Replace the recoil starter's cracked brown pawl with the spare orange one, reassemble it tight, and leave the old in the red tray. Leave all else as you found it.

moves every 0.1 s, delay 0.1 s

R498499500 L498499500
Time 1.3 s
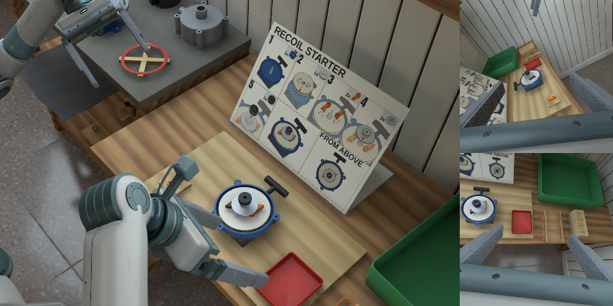C550 R507687357558579522551486415128e468657260 L444698480556532424417528451128e347732509

L497500501500499502500
L494501503500497505500
L489502507501494510500
L484504511502490517500
L478506516503485523500
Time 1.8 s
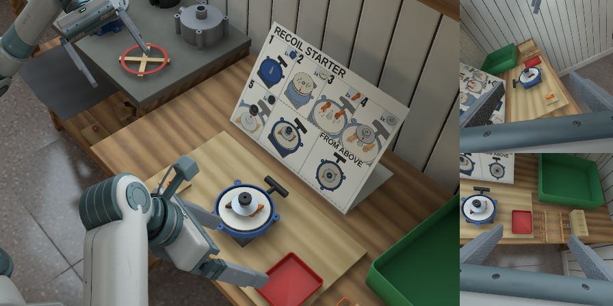C550 R507687357558579522551486415128e468657260 L442699481556535425417524449128e345731510

L473507521503480528500
L470508524503476529500
L468508525503473529500
L467508526504471528500
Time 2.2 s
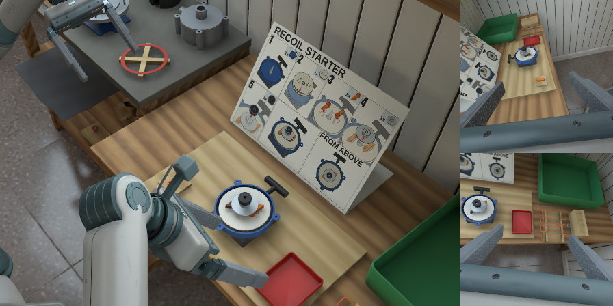C550 R507687357558579522551486415128e468657260 L435701487557554438425502434128e336723517

R499499499 L467507526504469526500
L467507527504467523500
L467507527504465521500e475475510
L467506527505464518500e475475509
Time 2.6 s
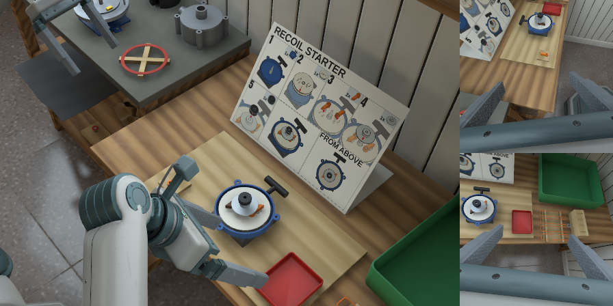C550 R507687357558579522551486415128e468657260 L425704496555573460454487412128e326713522

L467505527505463516500e471469509
L467505527505462512500e467467508
L466504527506462510500e464465507
L466504527507461507500e466469505
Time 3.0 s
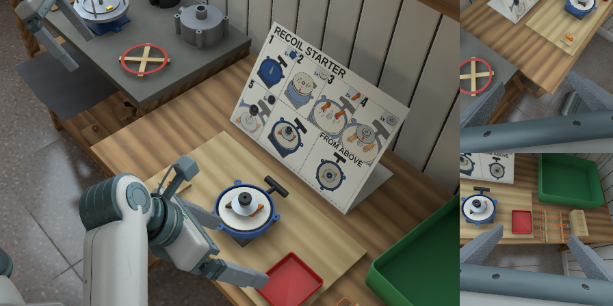C550 R507687357558579522551486415128e468657260 L415706505551585487497487401128e316703525

L466503527507461504500e472472502
L467503527508461501500e472473501
L467502527508461498500e473476500
L468501525508463496500e475474499
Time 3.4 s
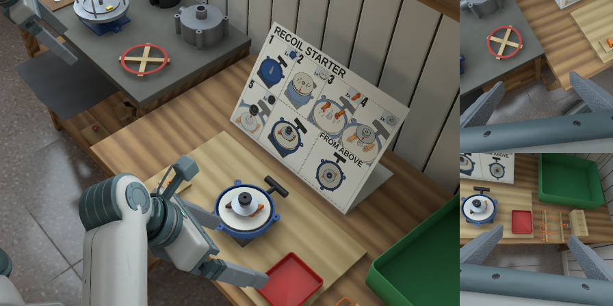C550 R507687357558579522551486415128e468657260 L404708514545588516541496409128e306694526

L470500523508466494500e478483499
L476500519507473494500e484489499
L482500513506481495500e488493499
L489500508504488497500e493495500
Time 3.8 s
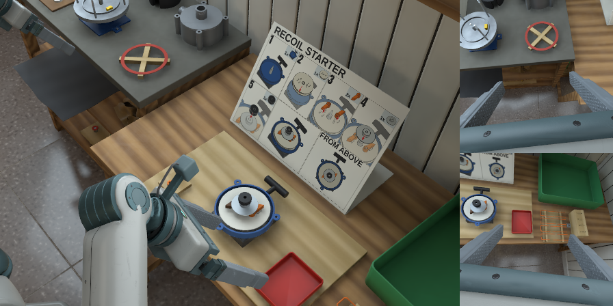C550 R507687357558579522551486415128e468657260 L394708521538583541573500431128e298687526

Le498496500
L497500501
hold
hold
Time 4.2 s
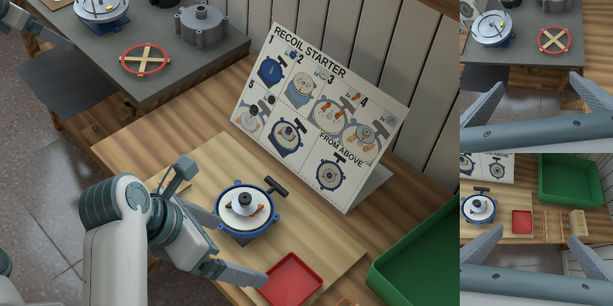C550 R507687357558579522551486415128e468657260 L392708524536580547580500439128e297686526

hold
hold
L498499499
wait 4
R499499500
R500501501501500500500
R500504504502500501500e506507503
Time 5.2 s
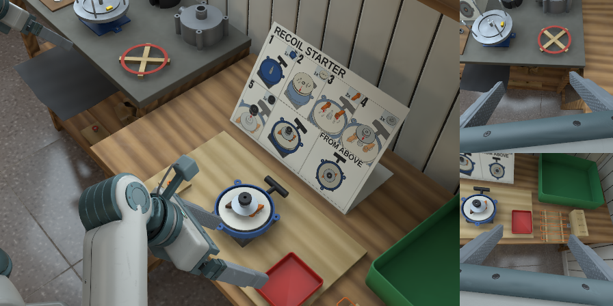C550 R507687357558579522551486415128e468657260 L392708524536580547580500439128e296685526

R501508507503500502500e511514505
R502511511504500504500e517520508
R503515516505499505500e520525509
R504518521507499506500e523529514
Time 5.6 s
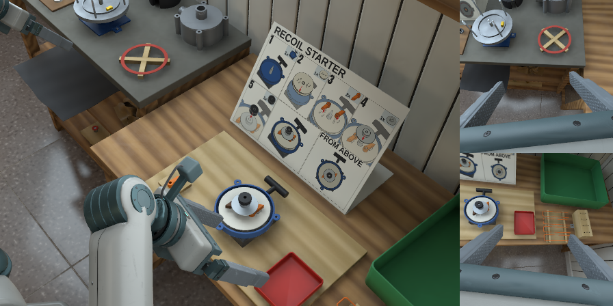C550 R508690359556579524551489415128e471660261 L392708524536580547580500439128e296686526

R503521527507498507500e527532518
R502523534508498507500e531534525
R500523541507497507500e535534530
R497523547507496507500e536534536
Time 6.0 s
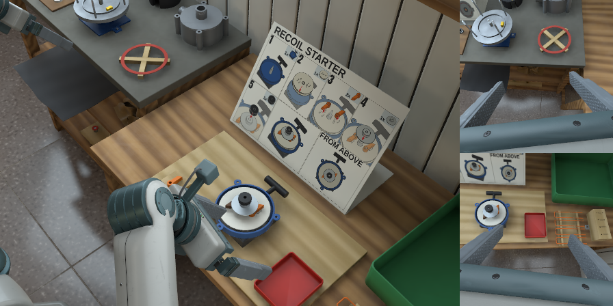C550 R509696367550581531553500415128e478670266 L392708524536580547580500439128e296686526

R495522553506495507500e537533543
R491521558506494507500 L498499500
R488518562505493506500
R484515565504492504500e537525563
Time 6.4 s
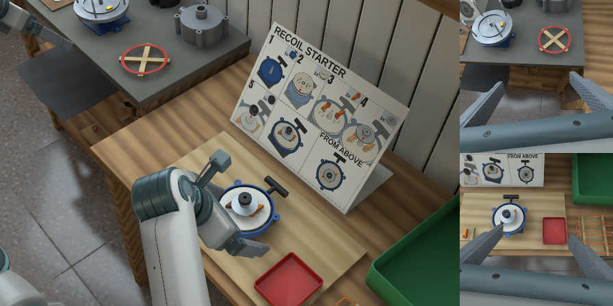C550 R509704384541582539557511419128e491681279 L392708524536580547580500439128e296685526

R481511567502491503500
R477508567501491501500e529494563
R474505567500491499500e526482564
R473502564500491497500e520475561 Le500501501
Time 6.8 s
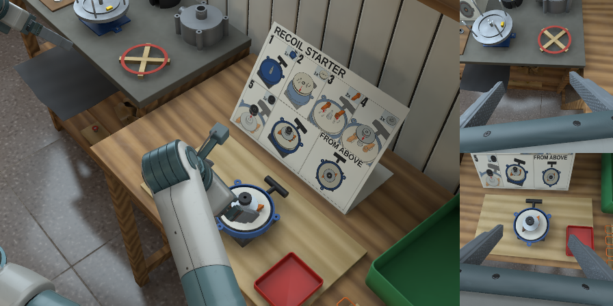C550 R503709405533583545564516425128e502689301 L392708524536580547580500439128e296685526

R472500560499491496500e517475563
R474499553498492495500e513478561
R476498547498493495500e509477556
R478497541498494494500e506478551
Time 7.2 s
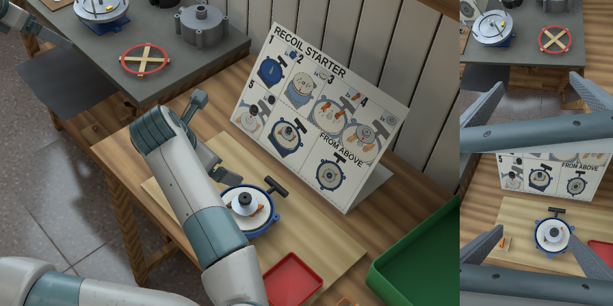C550 R495710425532583547571512431128e508681321 L391708524536580547580500439128e296685526

R479496535498495494500e503477546
R482496529498495494500e500478540
R485496523498496494500e499479533
R489497518499497495500e498484526
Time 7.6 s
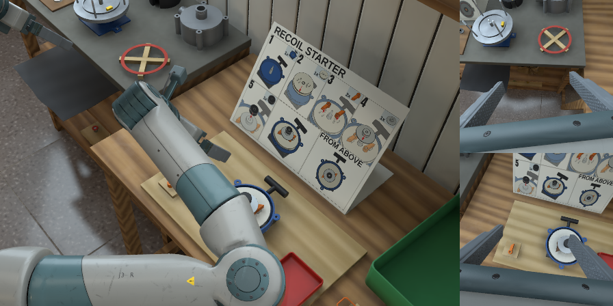C550 R488709438534582547576505435128e510673337 L391708524536580547580500439128e296685526

R492497513499498496500e498487520
R494498508e499493513
Re499495507
hold
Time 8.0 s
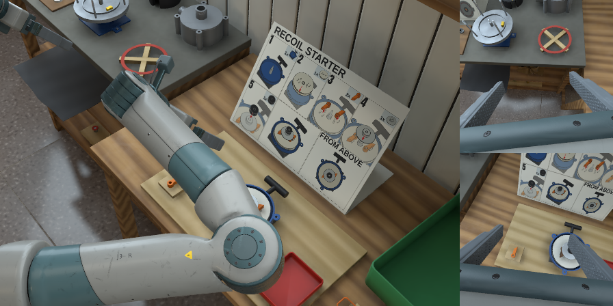C550 R485709443537581546578500437128e509668344 L391708524536580547580500439128e296685526

hold
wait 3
R499498499
R499498498
hold
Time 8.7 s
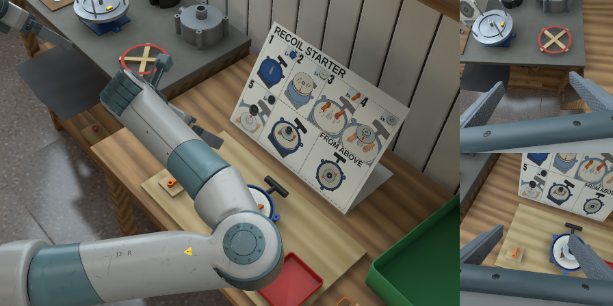C550 R485709444537581546578500437128e509667344 L391708524536580547580500439128e296685526

hold
hold
hold
B501495492
B502485477
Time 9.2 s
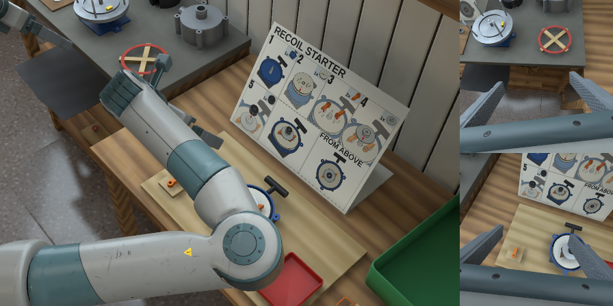C550 R485708443537581546578500437128e509667344 L391708524536580547580500439128e296685526

B503474460
B504465446
B505459437
B505457434
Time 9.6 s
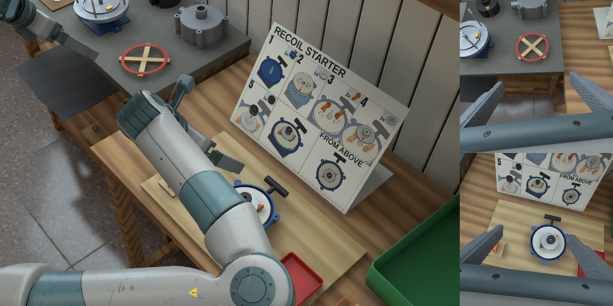C550 R500708423542581542571500429128e514667321 L416708513541580543572500431128e322685525

B505459436
B504464442
R497498501500500499500 B503471454
B502482471
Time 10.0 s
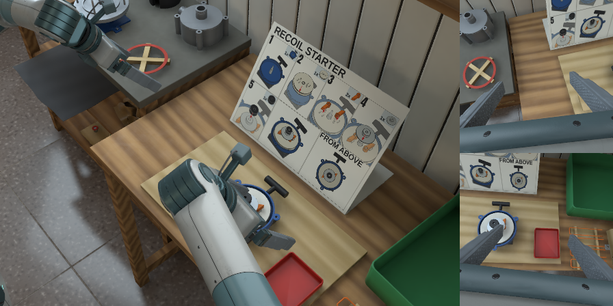C550 R523709382548581534557501418128e517667281 L456708486548580535559500419128e365685516

B501493488
hold
hold
hold
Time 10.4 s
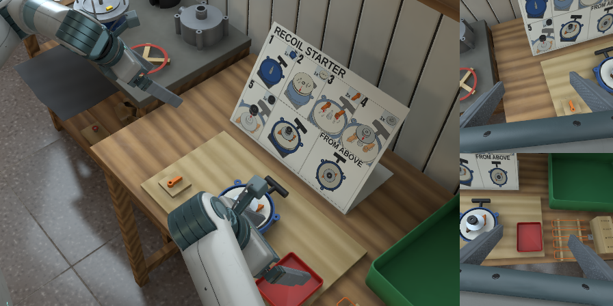C550 R527708371551580531552500415128e516667270 L466708478550580533554500416128e376685512

hold
hold
hold
hold
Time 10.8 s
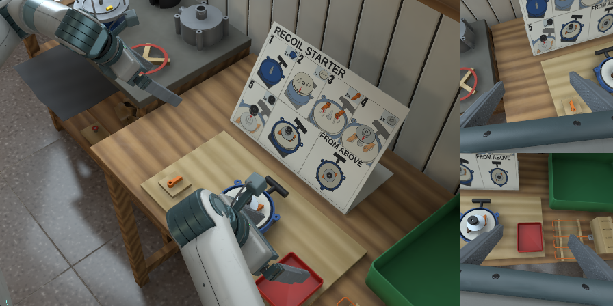C550 R527709371551580531552500415128e516667269 L466708478550580532554500416128e377685512

hold
L499499499
hold
hold
hold
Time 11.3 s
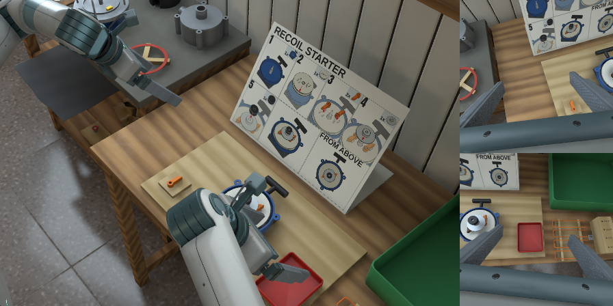C550 R527708371551580531552500415128e516667270 L466708478550580532554500416128e377685512

R498501505501503502460
R496503512502507505460
R492508524504514511460
R489512536506520516463
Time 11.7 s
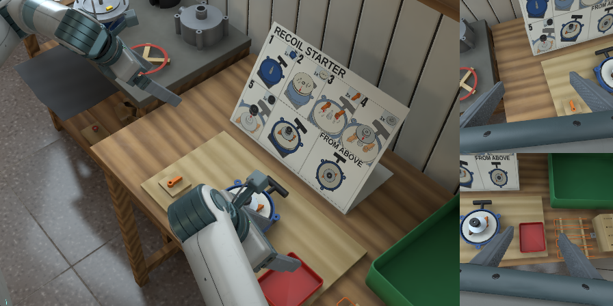C550 R526709373549582530548503412088e516667272 L466708478550580532554500416128e377685512

R486516549507528520500
R483519558507534523500e512505576
R481520563506538524500e508505581
R481520564505540524500
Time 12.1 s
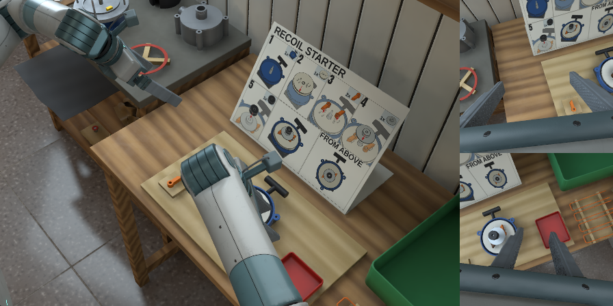C550 R522715389538590522516517403051e521668291 L466708478550580532554500416128e377685512

R481521563504541523500
R481522560502542522500
R482523554500543520500
R484525546498543519500
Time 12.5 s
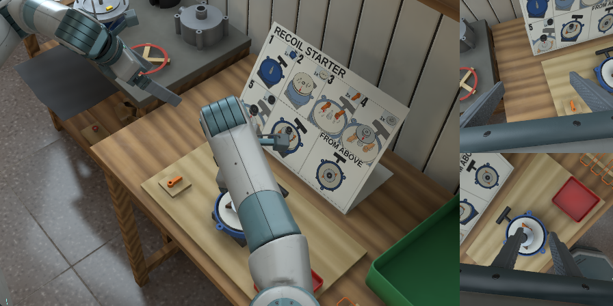C550 R516722410520597511465518408051e521671317 L466708478550580532554500416128e377685512

R487525535497540516500
R490524524497535514500
R493519514497527510500
R496513508498519506500
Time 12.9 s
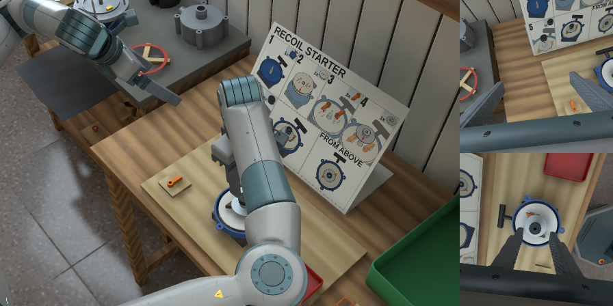C550 R512730422504600502427504432051e517676336 L466708479550580532554500416128e377685512

R497507503499510503500
hold
hold
R500499499
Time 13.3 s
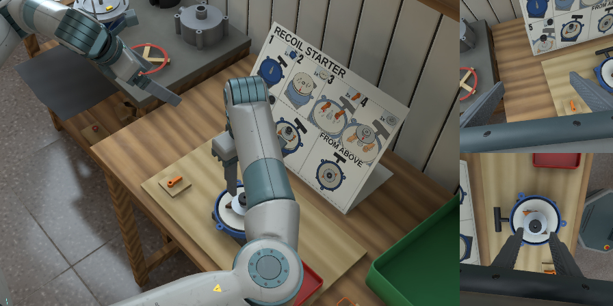C550 R511733423500600500419500442051e516678339 L466708478550580532554500416128e377685512

R500499499500500500500
hold
hold
R500502498500503500491
R501505498500505500500
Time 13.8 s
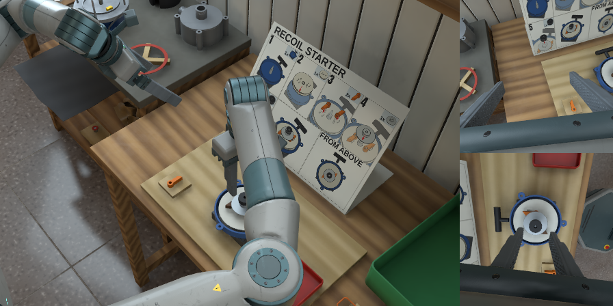C550 R511733423500600500419500442051e516678339 L466708478550580532554500416128e377685512

R502512498500510500500
R503517498500513500500
R502521498500514500500
R502521498501511500500
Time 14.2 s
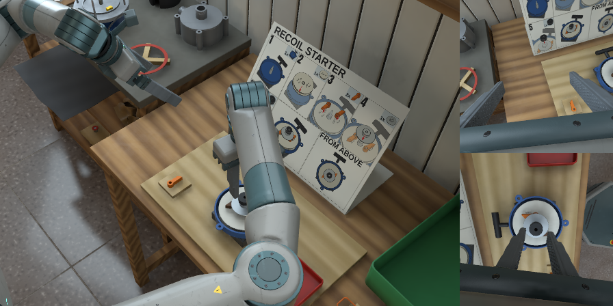C550 R512737423500600499413500451042e516680339 L466708478550580532554500416128e377685512

R501520498501507500500
R500518498
R500513498
R499508499
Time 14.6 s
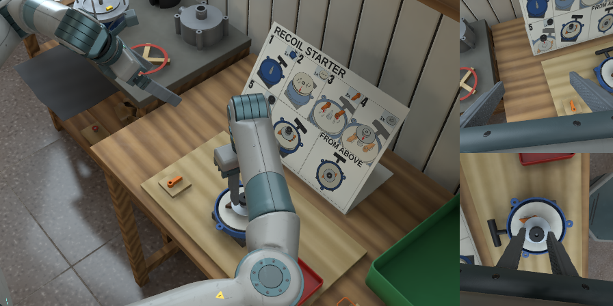C550 R513744423500600500409500459042e516685338 L466708478550580532554500416128e377685512

R499504499
hold
hold
hold
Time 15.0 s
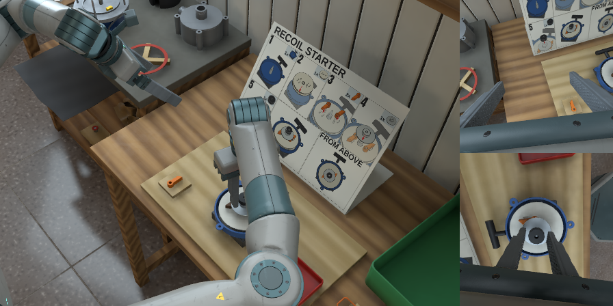C550 R512746423500600500409500459042e517686338 L466708478550580532554500416128e377685512

hold
hold
R500499498
hold
hold
R500499498
hold
hold
R500499499500500500476
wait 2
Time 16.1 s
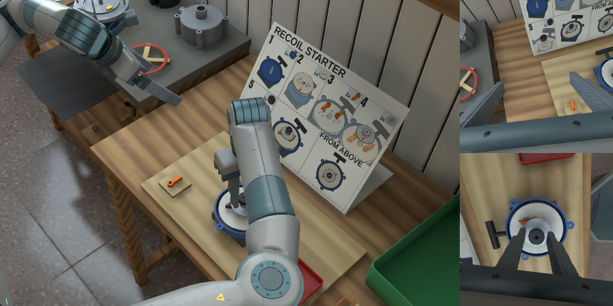C550 R513746423500600500409500459037e517686338 L466708478550580532554500416128e377685512

hold
R500499499500491500500
R500499499500474500500
R500499499500455500500
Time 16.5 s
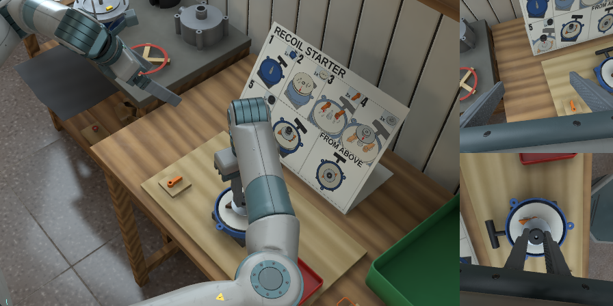C550 R513746423500600500411500455028e517686338 L466708478550580532554500416128e377685512

R500499499500440500500
R500499499500432500500
R500499499500429500500
R500499499500427500500
